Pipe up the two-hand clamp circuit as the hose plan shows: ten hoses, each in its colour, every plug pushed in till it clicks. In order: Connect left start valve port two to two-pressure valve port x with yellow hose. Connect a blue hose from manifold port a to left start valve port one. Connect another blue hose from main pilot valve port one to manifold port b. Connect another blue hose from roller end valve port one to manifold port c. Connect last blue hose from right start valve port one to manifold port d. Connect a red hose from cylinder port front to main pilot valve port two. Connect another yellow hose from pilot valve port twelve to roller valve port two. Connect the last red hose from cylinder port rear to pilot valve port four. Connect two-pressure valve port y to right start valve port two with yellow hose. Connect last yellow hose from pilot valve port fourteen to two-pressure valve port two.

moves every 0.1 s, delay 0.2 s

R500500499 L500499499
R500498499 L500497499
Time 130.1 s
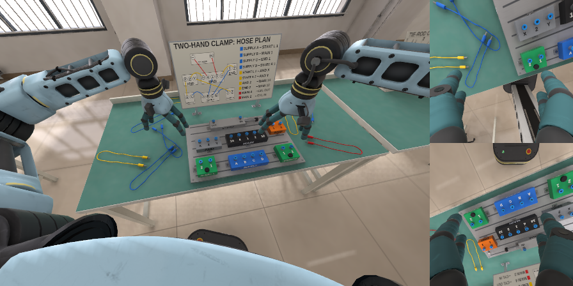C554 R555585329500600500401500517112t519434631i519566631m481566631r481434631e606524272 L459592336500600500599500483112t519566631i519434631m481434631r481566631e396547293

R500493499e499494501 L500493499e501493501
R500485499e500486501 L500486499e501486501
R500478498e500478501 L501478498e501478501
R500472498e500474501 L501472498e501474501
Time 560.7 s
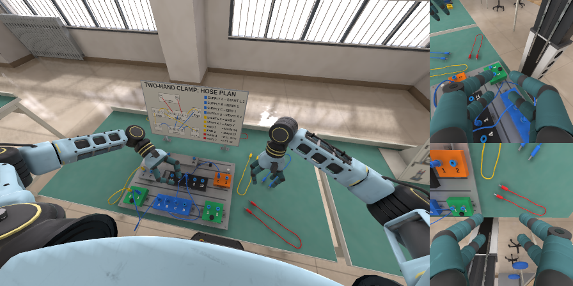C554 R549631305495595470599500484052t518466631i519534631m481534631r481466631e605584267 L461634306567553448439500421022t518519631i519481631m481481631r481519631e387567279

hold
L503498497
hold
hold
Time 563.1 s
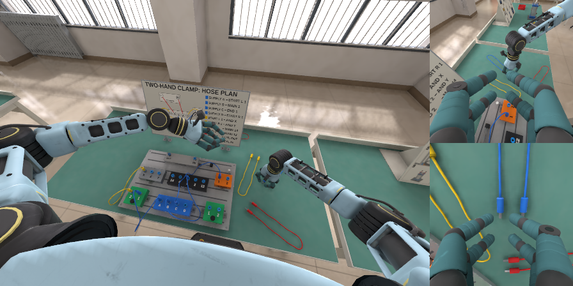C554 R567681323500600500572500431022t518481631i519519631m481519631r481481631e599596260 L505605334586550507508500400013t518515631i519485631m481485631r481514631e394564289

hold
hold
hold
hold
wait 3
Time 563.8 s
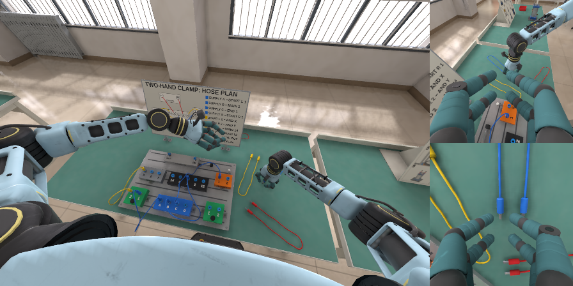C554 R567681323500600500572500431022t518481631i519519631m481519631r481481631e600596260 L505605334586550507508500400013t518515631i519485631m481485631r481514631e394564289

R500507499
R499515500
R499519499
R499518499
R500515499
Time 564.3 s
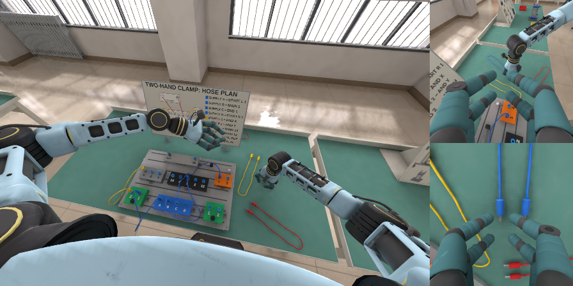C554 R567685323500600500572500431022t518481631i519519631m481519631r481481631e597598261 L505605334586550507509500400013t518515631i519485631m481485631r481514631e394564289

R500512499t500504500i500495500m500495500r500505500
R500507499
R500503499t500505500i500495500m500495500r500505500
Rt500505500i500495500m500495500r500505500
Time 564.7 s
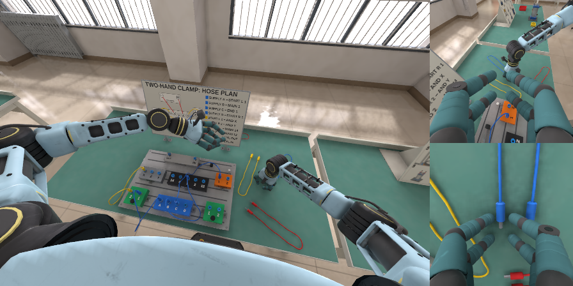C554 R567690324500600500572500431015t518485631i519516631m481515631r481484631e595599261 L505605334586550507509500400013t518515631i519485631m481485631r481514631e394564290

Rt500504500i500495500m500495500r500505500
Rt500505500i500495500m500495500r500505500
Rt500499500i500500499m500495500r500505500
Ri500500499m500495500r500505500
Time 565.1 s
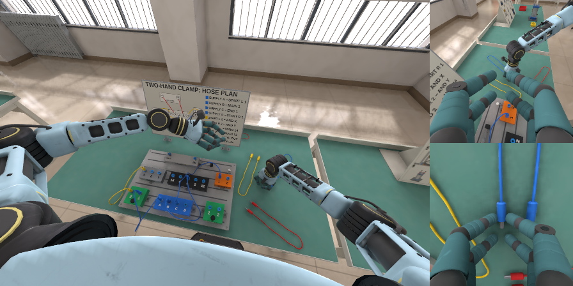C554 R567690324500600500572500431010t518488631i519514631m481511631r481488631e595599262 L505605334586550507508500400013t518515631i519485631m481485631r481514631e394564290

Rm500495500r500505500
Rm500496500r500505500
Rt500504498i500494498m500495497r500505497
Rt500512495i500483493m500485491r500515491
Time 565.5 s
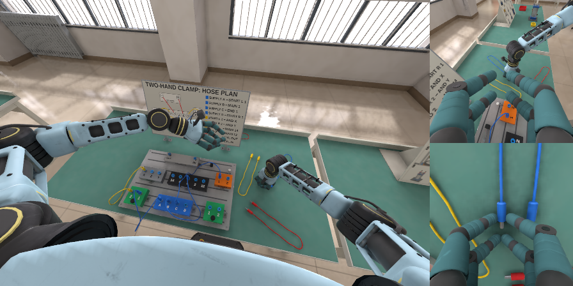C554 R567690324500600500572500431011t518487631i519514631m481507631r481493631e595599261 L505605334586550507508500400013t518515631i519485631m481485631r481514631e394564290

Rt500518492i500474487m500476485r500524485
Rt500518491i500474486m500475484r500525484
R501500499t500517492
R501493499r500524485
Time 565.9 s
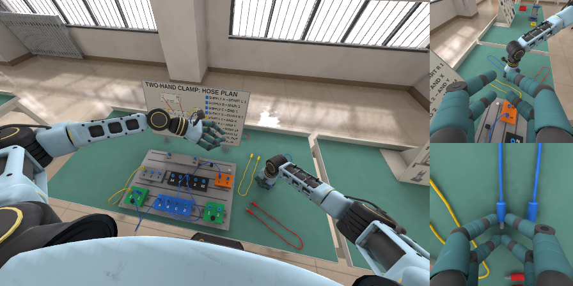C554 R567690324500600500572500431006t518490630i519512630m481505630r481494630e595599261 L505605334586550507508500400013t518515631i519485631m481485631r481514631e394564290

R500483499500499500500
R498470500501494499500
R495461501502487498500e517486501
R489457503503476498500
R484458505503466498500
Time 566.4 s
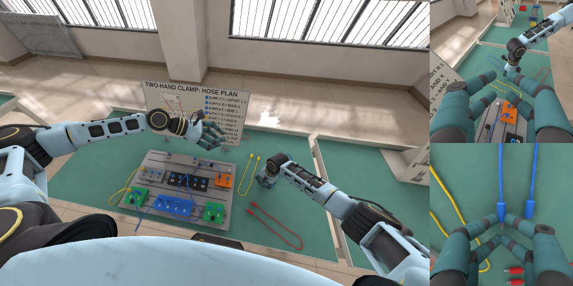C554 R567683324501600501575500434006t518490630i519512630m481505630r481494630e599597260 L505605334586550507508500400013t518515631i519485631m481485631r481514631e394564289

R480463506504458498500
R479469506504454498500
R478474505503452499500e503487511
R478476504503452500500e503486511
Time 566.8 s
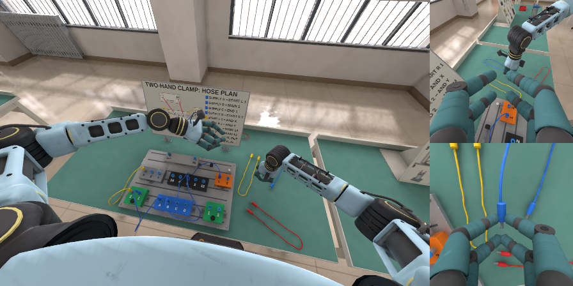C554 R561669326502600507596500471005t518490630i519512630m481505630r481494630e603592262 L505605334586550507508500400013t518515631i519485631m481485631r481514631e394564289

R478476502503453501500e503487510
R478477501505453502500e504488507
R478477501506454504500
R478477500508454506500 L501500499
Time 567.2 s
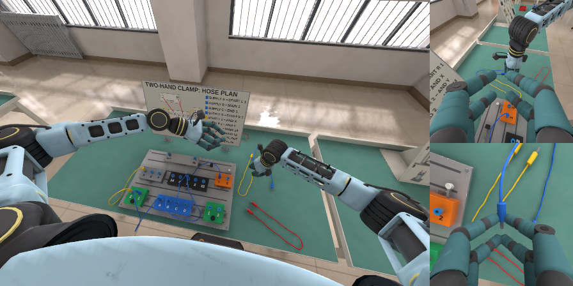C554 R553660327497599511595500530005t518490630i519512630m481505630r481494630e604587266 L505605334586550507508500400013t518515631i519485631m481485631r481514631e394564289

R479477500510455510500 L505505499500502503500
R479477501512457513500 L510512499500506505500
R482479501512463517500 L519522498500511509500
R484482501510469518500 L526530498500516512500
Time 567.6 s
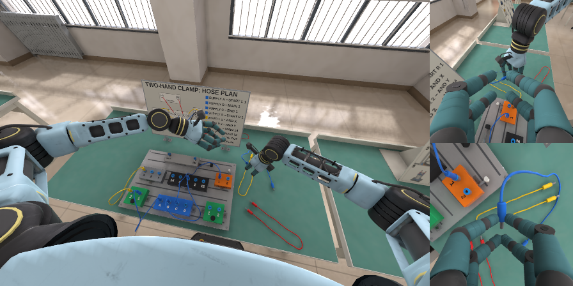C554 R543651328478596516558500581005t518490630i519512630m481505630r481494630e608584265 L507607334585552505506500400013t518515631i519485631m481485631r481514631e396565291

R489487501507477516500 L530535498501518514500
R492491501505483512500 L529535498502518514500
R495494500503491508500 L523529497503515512500
L517521497503511509500
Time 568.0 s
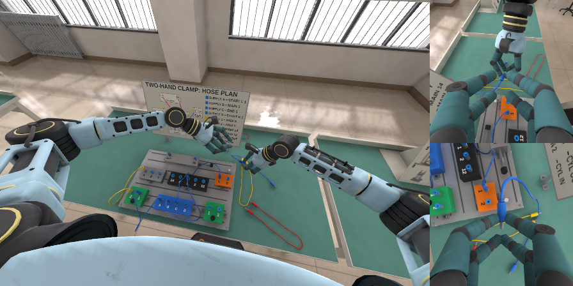C554 R538646328457589514531500595005t518490630i519512630m481505630r481494630e610583262 L515618333577563490487500401013t518515631i519485631m481485631r481514631e410569302

L509511498502506505500
hold
hold
hold
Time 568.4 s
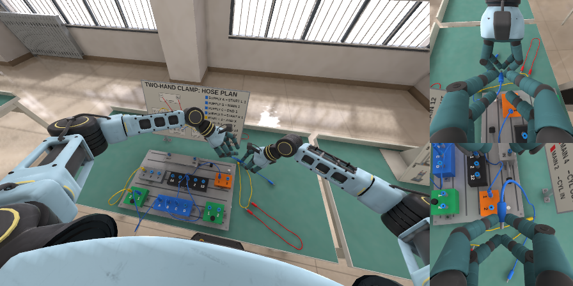C554 R537645328451586513526500597005t518490630i519512630m481505630r481494630e610583261 L520625333569570482474500403013t518515631i519485631m481485631r481514631e417570305

R500500500
hold
hold
hold
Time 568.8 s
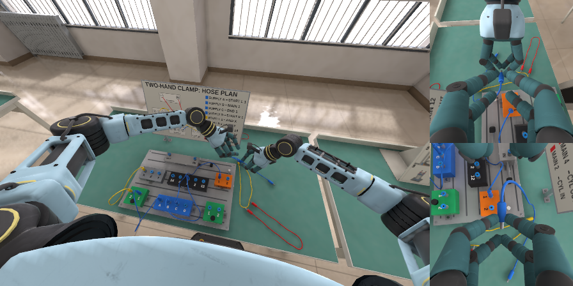C554 R537645329451586513526500597005t518490630i519512630m481505630r481494630e610583262 L520626333568571482474500403013t518515631i519485631m481485631r481514631e418570305

R499499498t500515493i500474485 L499499498
Le501496502
hold
L499499499
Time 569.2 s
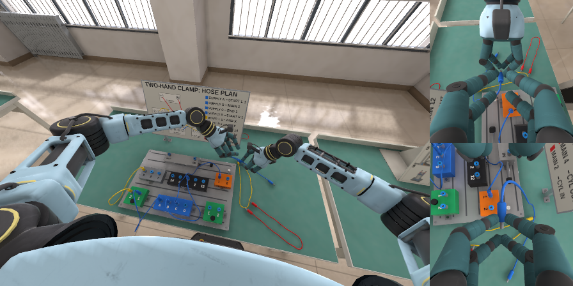C554 R537645328451586513526500597006t518490630i519512630m481505630r481494630e610583262 L520625333568571482474500403013t518515631i519485631m481485631r481514631e417570306

hold
hold
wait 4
L503505498
L507511496500501500500
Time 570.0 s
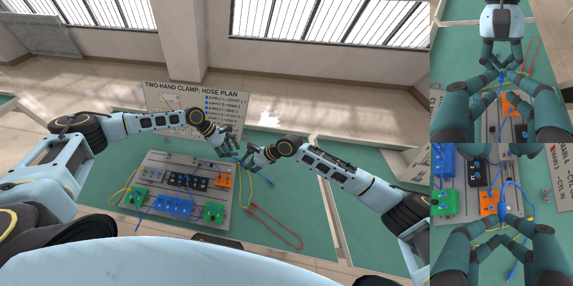C554 R537645328451586513526500597006t518490630i519511630m481505630r481494630e610583262 L520625333568571482474500403013t518515631i519485631m481485631r481514631e417569306

L512517495
L515519495
L514518495
L511515495
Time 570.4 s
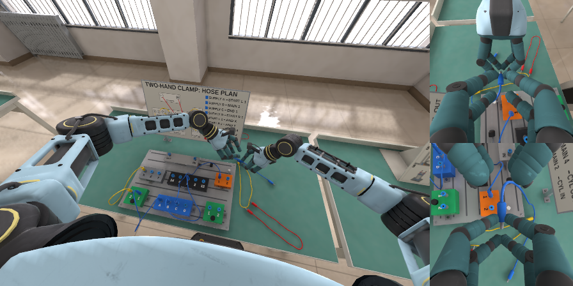C554 R537645328452586513526500597006t518490630i519511630m481505630r481494630e610583262 L524631332568571481473500404013t518515631i519485631m481485631r481514631e421572306

L508512496
L506510497
L503506498
hold
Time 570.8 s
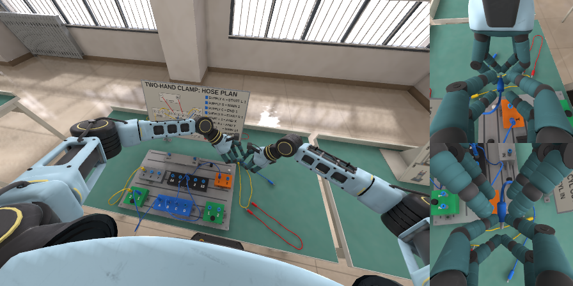C554 R537645328452586513526500597006t518490630i519511630m481505630r481494630e610583262 L527636331568571481473500404013t518515631i519485631m481485631r481514631e425575307

hold
Lt500495500i500504500m500505500r500495500
hold
Lt500495500i500504500m500505500r500494500
Lt500495500i500504500m500506500r500494500
